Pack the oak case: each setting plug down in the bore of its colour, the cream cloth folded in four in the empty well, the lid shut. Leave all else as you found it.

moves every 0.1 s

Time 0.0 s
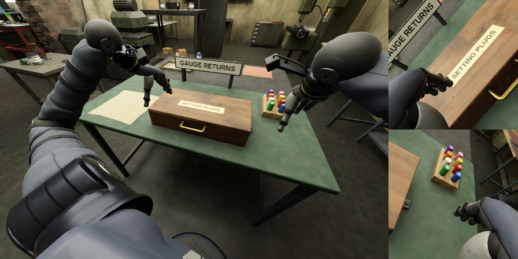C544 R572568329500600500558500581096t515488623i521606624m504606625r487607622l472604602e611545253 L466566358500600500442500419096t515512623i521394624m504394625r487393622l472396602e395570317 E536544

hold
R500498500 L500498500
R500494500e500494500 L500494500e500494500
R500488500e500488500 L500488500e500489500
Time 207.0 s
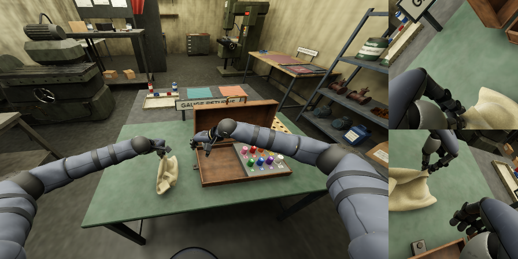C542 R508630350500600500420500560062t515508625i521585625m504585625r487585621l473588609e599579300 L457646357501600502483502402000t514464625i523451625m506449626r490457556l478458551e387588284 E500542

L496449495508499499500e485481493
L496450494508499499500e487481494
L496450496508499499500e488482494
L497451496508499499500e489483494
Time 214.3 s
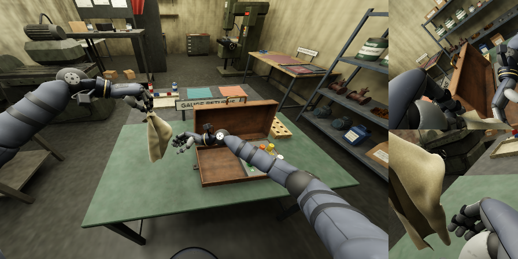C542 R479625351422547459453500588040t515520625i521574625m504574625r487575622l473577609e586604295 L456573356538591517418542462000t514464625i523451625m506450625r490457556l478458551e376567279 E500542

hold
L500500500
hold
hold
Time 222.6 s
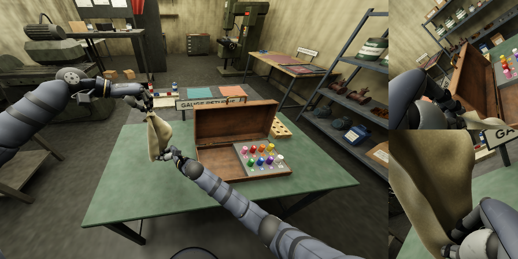C542 R457633344410542507507500600000t516537626i521549625m504552627r487547622l473549610e562631270 L456573356538591517418542462000t514464625i523451625m506450625r490457556l478458551e376567279 E500542

hold
hold
hold
hold
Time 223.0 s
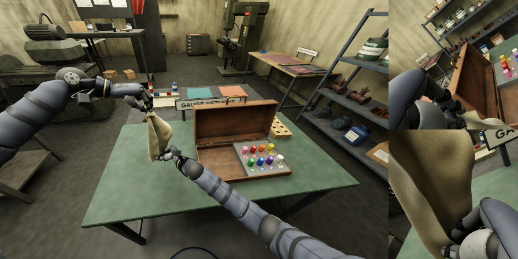C542 R457633344410542507507500600000t516537626i521549625m504552627r487547622l473549610e562631270 L456573356538591517418542462000t514464625i523451625m506450625r490457556l478458551e376567279 E500542

hold
hold
R509493501502499494500e511493510 L491498497500495500500
R518487502504498488500e521487518 L481497495499489501500
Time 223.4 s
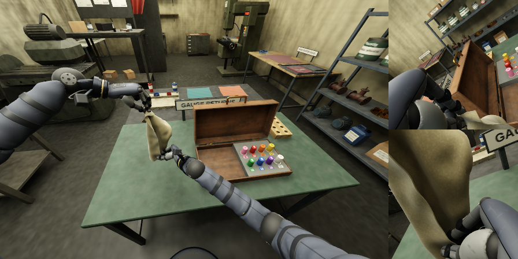C542 R460631345412547507506497600000t516537626i521549625m504552627r487547622l473549610e564630271 L453572355537591519420542457000t514464625i523451625m506450625r490457556l478458551e375567277 E500542

R522484502505497486500 L478496493499487501500
R522484502504497486500 L478496493499487501500
R521482504504497486500 L478498494499487501500t502483494
R520481504505497486500 L479501494498487501500
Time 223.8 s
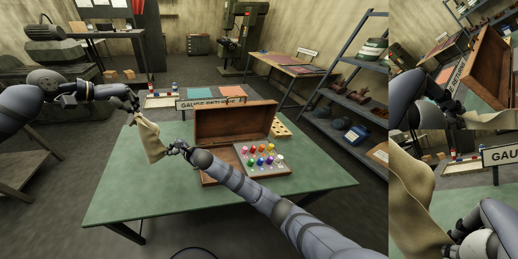C542 R470625346424565507501489599000t515537626i521549625m504552627r487547622l473549610e573623281 L443572353531592525430540441000t514464625i523451625m506450625r490457556l478458551e369564267 E500542

R519479504505497486500 L480503494498486501500
R518477504505497486500 L481504493498486502500m500505497
R516475504505497486500 L483506493499487502500
R515474504505497486500e508473523 L484507493499487501500
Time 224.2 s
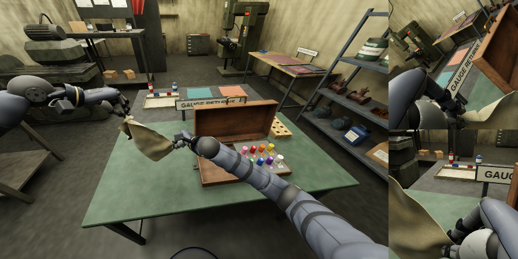C542 R478615348439579510493482598000t515538626i521549625m504552627r487547622l473549610e578614289 L434574350524593528443537427000t514464625i523451625m507450625r490457556l478458551e366562258 E500542

R513472504505497486500 L486509493498487501500
R511472505505497485500 L487510493498487501500
R509471504504497485500 L489512494499486502500
R508469503504497486500 L491513494499486502500
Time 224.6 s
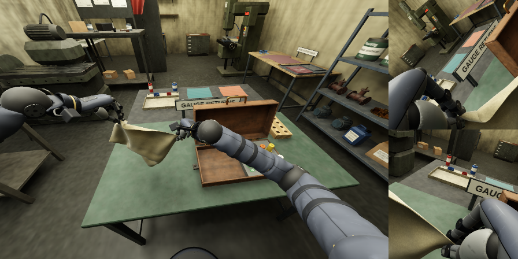C542 R483603350457589514484478596000t515538626i521549625m504552627r487547622l473549610e579602299 L429579347516594530459534416000t514464625i523451625m507450625r490457556l478458551e364560251 E500542

R506468504505497486500 L493514493498487501500
R504468504505497486500 L495514493498487501500
R502469503505497487500e491466518 L496514494498487502500
R502472503504498488500 L496514495499487502500
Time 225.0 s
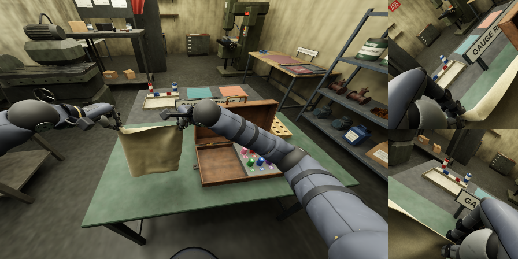C542 R486591351473594519476475594000t515538626i521549625m504552627r487547622l473549610e576588307 L426584345509595530474531409000t514464625i523451625m507450625r490457556l478458551e363560248 E500542

R501483502502499492500 L498508497499492501500
hold
L500500500500500500500
hold
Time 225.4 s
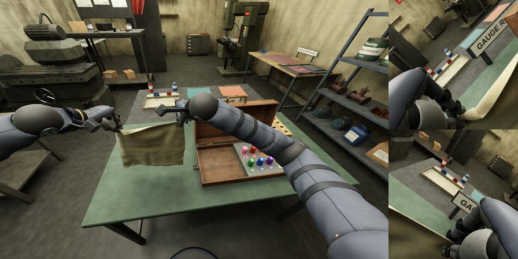C542 R486586352480596520474475593000t515538626i521550625m504551626r487547622l473549610e574583309 L426586344506595530480531407000t514464625i523451625m507450625r490457556l478458551e363560248 E500542

hold
R501499500
hold
hold
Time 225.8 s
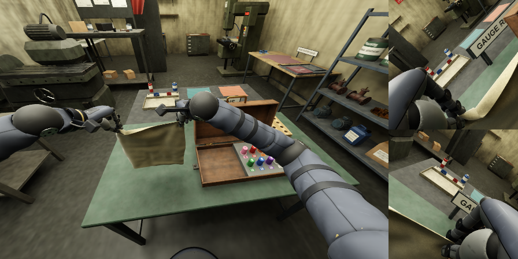C542 R486586352480596520474475593000t515538626i522550625m504551626r487547622l473549610e574583309 L426587344506595530480531407000t514464625i523451625m507450625r490457556l478458551e363560248 E500542

hold
hold
hold
R500500500
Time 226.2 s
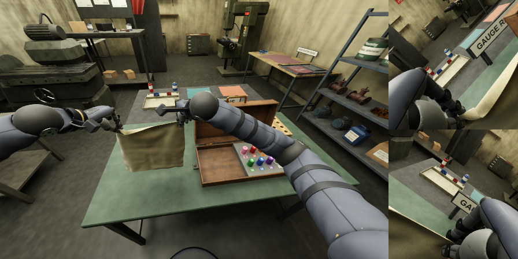C542 R486586352480596520474475593000t515538626i522550625m504551626r487547622l473549610e574583309 L426586344506595530480531407000t514464625i523451625m507450625r490457556l478458551e363560248 E500542

hold
hold
hold
hold
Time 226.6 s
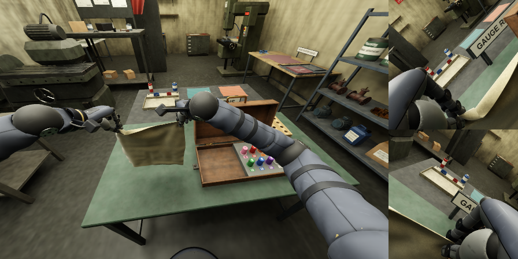C542 R486586352480596520474475593000t515538626i522550625m504551626r487547622l473549610e574583309 L426587344506595530480531407000t514464625i523451625m507450625r490457556l478458551e363560248 E500542

hold
hold
hold
hold
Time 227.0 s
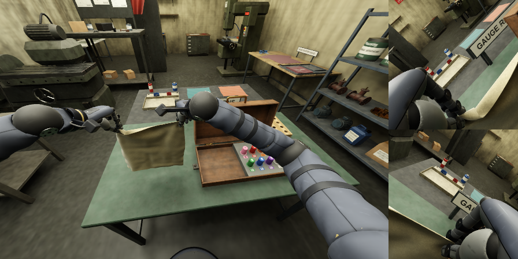C542 R486586352480596520474475593000t515538626i522550625m504551626r487547622l473549610e574583309 L426587344506595530480531407000t514464625i523451625m507450625r490457556l478458551e363560248 E500542

hold
hold
hold
hold
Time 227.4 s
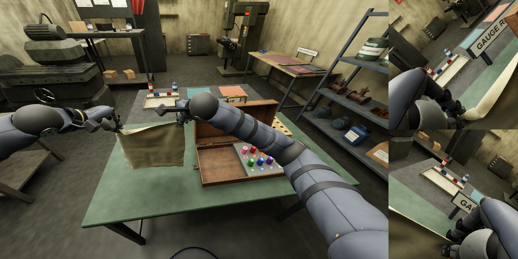C542 R486586352480596520474475593000t515538626i522550625m504551626r487547622l473549610e574583309 L426586344506595530480531407000t514464625i523451625m507450625r490457556l478458551e363560248 E500542

hold
hold
hold
hold
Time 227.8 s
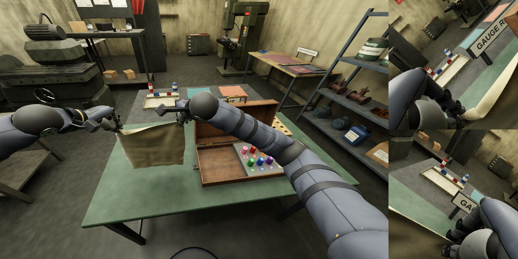C542 R486586352480596520474475593000t515538626i522550625m504551626r487547622l473549610e574583309 L426587344506595530480531407000t514464625i523451625m507450625r490457556l478458551e363560248 E500542

hold
hold
hold
hold
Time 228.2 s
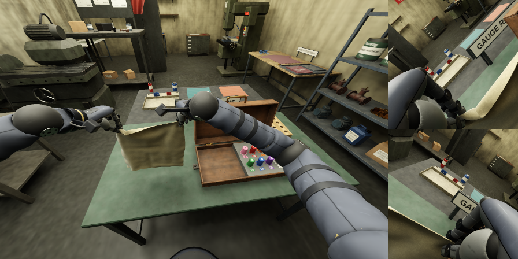C542 R486586352480596520474475593000t515538626i522550625m504551626r487547622l473549610e574583309 L426587344506595530480531407000t514464625i523451625m507450625r490457556l478458551e363560248 E500542

hold
hold
hold
hold
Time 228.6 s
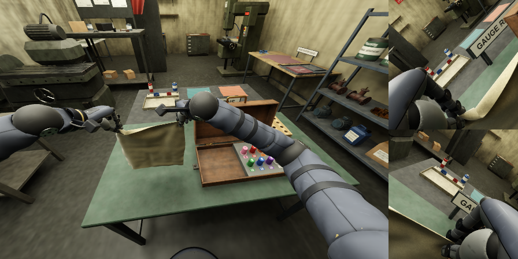C542 R486586352480596520474475593000t515538626i522550625m504551626r487547622l473549610e574583309 L426586344506595530480531407000t514464625i523451625m507450625r490457556l478458551e363560248 E500542

hold
hold
hold
hold
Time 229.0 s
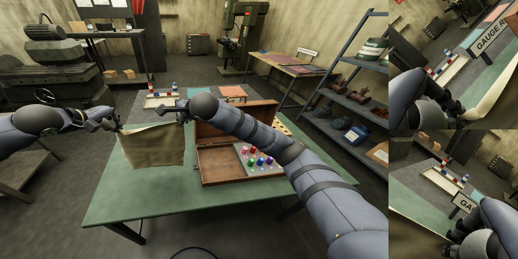C542 R486586352480596520474475593000t515538626i522550625m504551626r487547622l473549610e574583309 L426587344506595530480531407000t514464625i523451625m507450625r490457556l478458551e363560248 E500542

hold
hold
hold
hold
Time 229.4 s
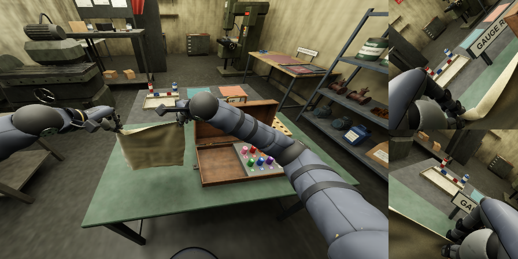C542 R486586352480596520474475593000t515538626i522550625m504551626r487547622l473549610e574583309 L426586344506595530480531407000t514464625i523451625m507450625r490457556l478458551e363560248 E500542

hold
hold
hold
hold
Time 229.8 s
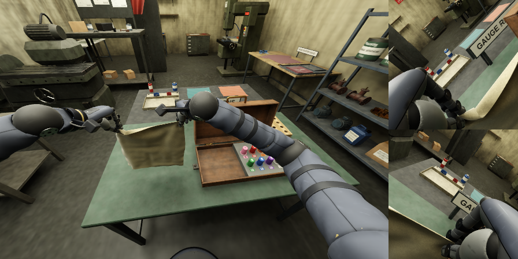C542 R486586352480596520474475593000t515538626i522550625m504551626r487547622l473549610e574583309 L426586344506595530480531407000t514464625i523451625m507450625r490457556l478458551e363560248 E500542

hold
L500499499500500499500
R501500500501500499500 L498500500498500493500
R501500500501501499500 L495501500496500487500
R501499500 L494501500495501485500
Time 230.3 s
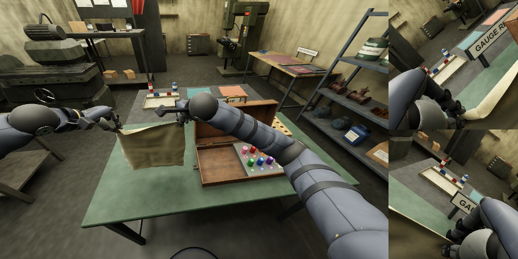C542 R486586352481596521474474593000t515538626i522550625m504551626r487547622l473549610e574583309 L425587344516595527483530406000t514463625i523451625m507450625r490457556l478458551e363560246 E500542

R501499500500502499500 L493501500495501484500
L494501500495500483500
R502500500500501499500 L494501500495500484500
R502500500500501499500 L494501500495501484500
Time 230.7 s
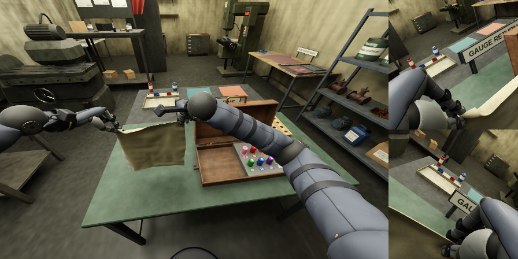C542 R487586352482596522476474594000t515538626i522550625m504551626r487547622l473549610e574582310 L424587344539590520489526404000t514464625i523451625m507450625r490457556l478458551e362559241 E500542

R502500500500502499500 L493501500495501484500t502483495
R502500500501502498500 L493502500495500484500
L493502500495500484500i498507497
R502500500500501499500 L492502500495501484500
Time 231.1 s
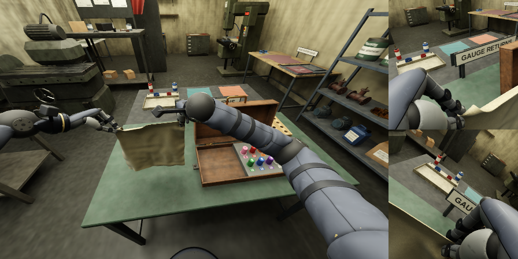C542 R487586352485596523477474594000t516538626i522550625m504551626r487547622l473549610e573582310 L423587343560579513494521402000t514463626i524450625m507449625r490457556l478458551e362558239 E500542

R503500501500502499500 L493502500495500485500
R503500501 L495501500497500490500m499506497
hold
L497499500
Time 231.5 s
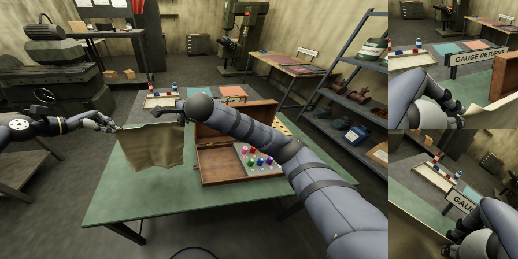C542 R487586352485596523478474594000t516538626i522550625m504551626r487547622l473549610e572581310 L422587343571569509496517402000t515463626i524450625m507449625r490457556l478458551e362558239 E500542

hold
hold
hold
hold
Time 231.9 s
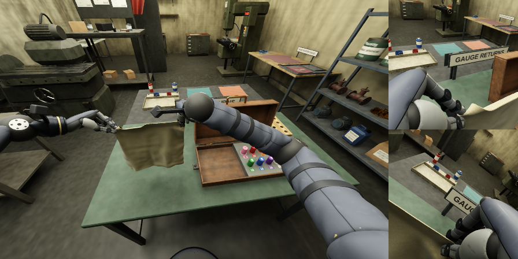C542 R487586352485596523478474594000t517538626i522550626m504551626r487547622l473549610e572581310 L422587343571569509496517402000t515463626i524450625m507449625r490457556l478458551e362558239 E500542

hold
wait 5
R505507505497500499500 L500507504498498501500
R507516509493500498500 L502515507496497501500
R508521504493500498500 L502520502495498500500
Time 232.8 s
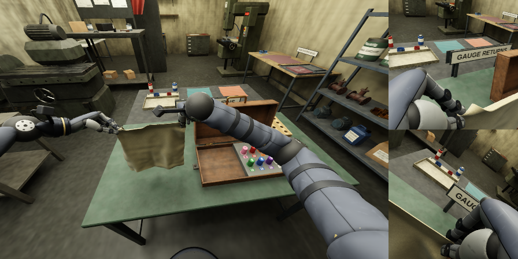C542 R488588353486597520478477595000t517538626i522550626m504551626r487547622l473549610e573582310 L422590345571570509498515401000t515463626i524450625m507449625r490457556l478458551e362560241 E500542

R507523495494500499500 L502522493496498500500
R506522486496501499500 L501522484497499500500
R506521479497501499500 L501521478498500500500
R506522476497500499500 L501522474497500501500
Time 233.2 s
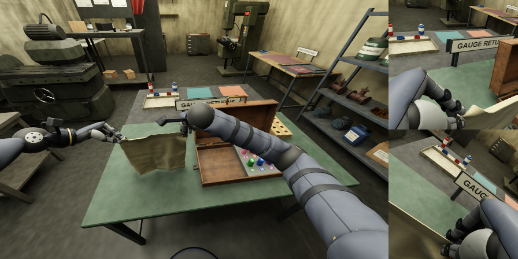C542 R490599348488599512478486597000t517538626i522550626m504551626r487547622l473549610e575588307 L424600339571570506500509400000t515463626i524450625m507449625r490457556l478458551e362559238 E500542

R506524475497500499500 L501522473496500501500
R506524474497500499500e509512492 L502523474497500500500
R506523474497500499500 L502523474497500500500
R506523473496500499500 L501523472496500500500
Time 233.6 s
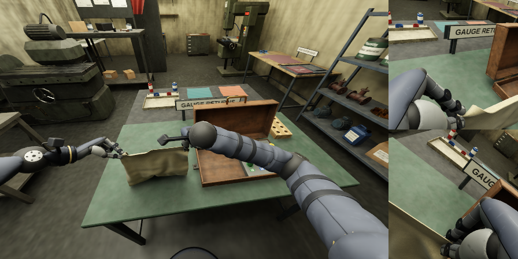C542 R491609337489599508478490597000t517538626i522550626m504550626r487547622l473549610e578594304 L426610328571570503500505400000t515463626i524450625m507449625r490457556l478458551e362555231 E500542

R506523473496500499500 L501523472497500501500
R506524473497500498500 L502523473497500501500
R506525474497500499500 L502523473497500500500
R506525475497500499500 L501524474497500500500
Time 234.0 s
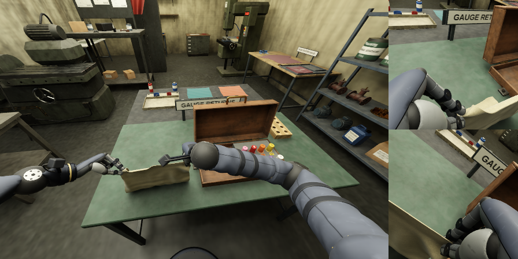C542 R493620325490599503477494597000t517538626i522551626m504550626r487547622l473549610e580601299 L427620316571571500500500400000t515463626i524450625m507449625r490457556l478458551e362552227 E500542

R506524474497500499500 L501524474
R505524474e507512488 L502524474498501500500
R505525474498500499500e507511488 L501524474498501500500
R506525475497501499500e504506492 L501524474498500501500e501509487
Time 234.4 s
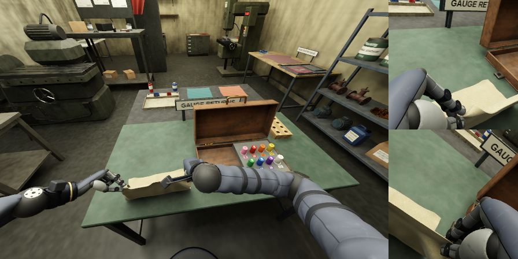C542 R494630313491600500477498597000t517538626i522551626m504550626r487547622l473549610e582607294 L429631304571570497499497400000t515463626i524450625m507449625r490457556l478458551e362553224 E500542

R506523477e505513487 L501522477498500501500e501511486
R504514486499500499500 L500513486
L498505495499500500500
R502501500 L498501499
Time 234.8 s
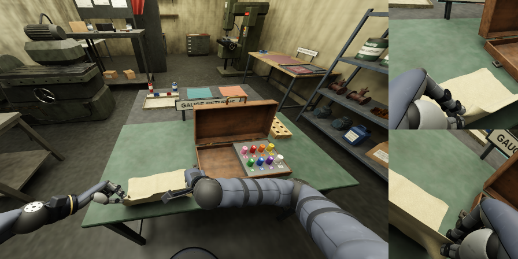C542 R495636307491600499478499598000t517538626i522551626m504550626r487547622l473549610e583610291 L430637298571571496500495400000t515463626i524450625m507449625r490457556l478458551e363556220 E500542

hold
hold
hold
hold
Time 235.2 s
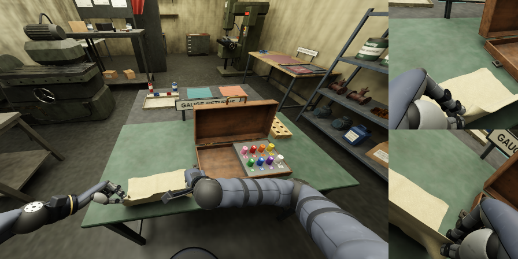C542 R495636307492600498478500598000t517538626i522551626m504550626r487547622l473549610e583610291 L430637298571570496500495400000t515463626i524450625m507449625r490457556l478458551e363556220 E500542

hold
R501501502 L497501502
R498503511500500497500 L493503509500499502500
R494505521500500494500 L490506517499498503500
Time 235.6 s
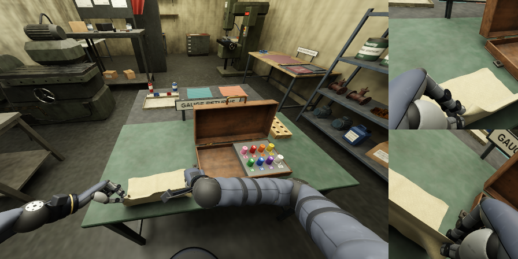C542 R495637309493600498478500597000t517538626i522551626m504550626r487547622l473549610e582610292 L429637300570571496500495400000t515463626i524450625m507449625r490457556l478458551e362556222 E500542

R491508526500501492500 L488509522499497503500
R490510527500501492500 L487511524499497503500
R491512526500500493500 L487513523499497503500
R492514525500500493500 L488514521500497503500
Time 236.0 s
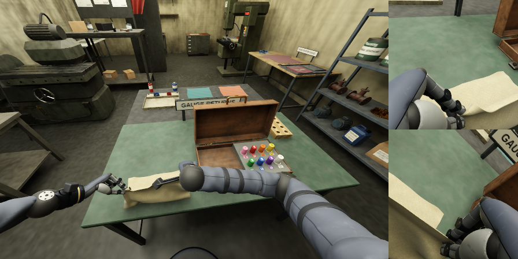C542 R490641320504600498478503598000t517538626i522551626m504550626r487547622l473549610e574608296 L425642309568574498504493400000t515463626i524450625m507449625r490457556l478458551e362558230 E500542

R493516524500501493500e484494508 L488514520500497503500
R492516523500501494500 L488516520499497502500
R493518523500501494500 L489518519499497502500
R493520522500500494500 L489519517500498503500
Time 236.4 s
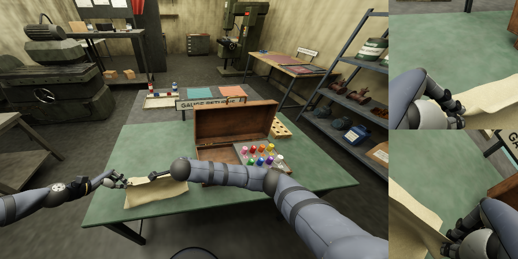C542 R487647328512599497480505598000t517538626i522551626m504550626r487547622l473549610e565606299 L421648317566575499508492401000t515463626i524450625m507450625r490457556l478458551e362562239 E500542

R495519518501500495500 L491518514500498503500
R497518514501500496500 L492516511
R498518512501501497500 L493516509500499502500
R499519511500501497500 L493517508
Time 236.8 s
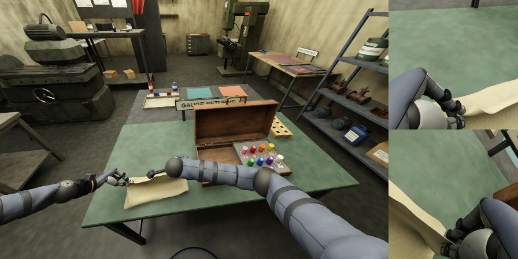C542 R484656336519598498481506598000t517538626i522551626m504551626r487547622l473549610e559607299 L418657323564577500510492401000t515464626i524451625m507450625r490457556l478458551e363567245 E500542

R499520509500500497500 L493518508500498501500
R499520509500500497500 L493518507499498502500
R499520509501500497500e490500500 L494518507
R500519508501500497500 L494516507500499502500e503515501
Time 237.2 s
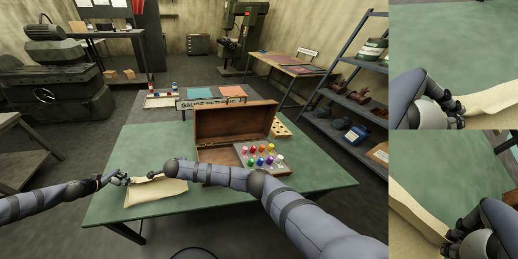C542 R482663339522597497481507598000t517538626i522551626m504551626r487547622l473549610e555608298 L417664326563578501512491401000t515464626i524451625m507450625r490457556l478458551e365573248 E500542

R501512506 L495511503e502512498
R503505502 L496504500500499501500e501505499
R504501500500500499500 Le500500499
L497501499
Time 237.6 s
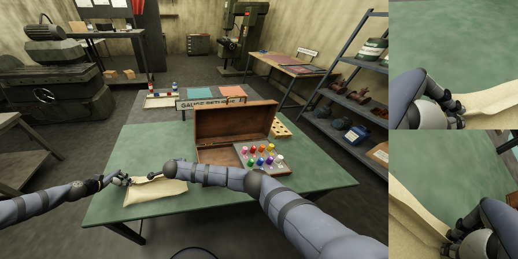C542 R481667341524597498480507598000t517538626i522551626m504550626r487547622l473549610e553608298 L416667328562578501513491401000t515464626i524451625m507450625r490457556l478458551e365576248 E500542

hold
R503502502500501499500
R504497499500500500500 L497497497
R505486493500499502500 L499486492501501502500
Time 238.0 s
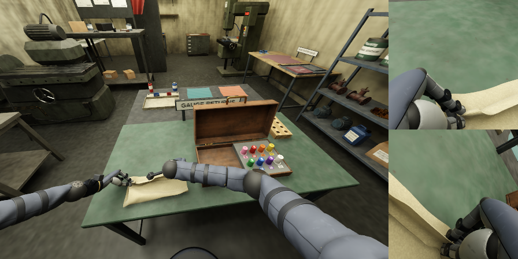C542 R482666340524597498480507598000t517538626i522551626m504550626r487547622l473549610e553608298 L417667327562578501513491401000t515464626i524451625m507450625r490457556l478458551e365576248 E500542

R506478489500498504500 L500478490501503503500
R507478488500498504500 L501477489501503503500
R506481490500498504500 L501479490501502503500
R505482490500498503500 L501481490501502503500
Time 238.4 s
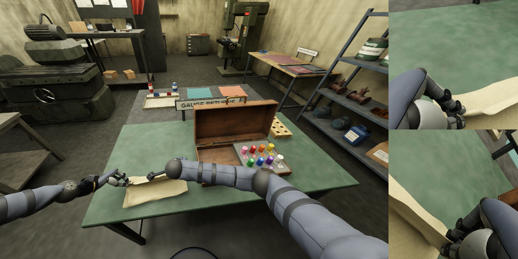C542 R482657336518598499477505597000t517538626i522551626m504550626r487547622l473549610e560607299 L417658323559581501510494401000t515464626i524451625m507450625r490457556l478458551e363566246 E500542

R505483488500498503500 L501482489500502502500
R506484486500498504500 L502482486500502502500
R507484483500497504500e516498500 L504482483500502503500
R508484478499497504500e517498499 L505482479
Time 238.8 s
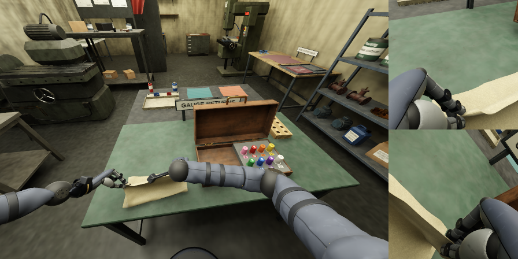C542 R483651330512599500474503596000t517538626i522551626m504550626r487547622l473549610e566607298 L418651318557582500507495400000t515464626i524451625m507450625r490457556l478458551e362561238 E500542

R508485474499497505500e518501496 L505483474
R508487470500497506500 L505486471
R509490469500497505500 L506489471
R509494470500497504500 L506493471
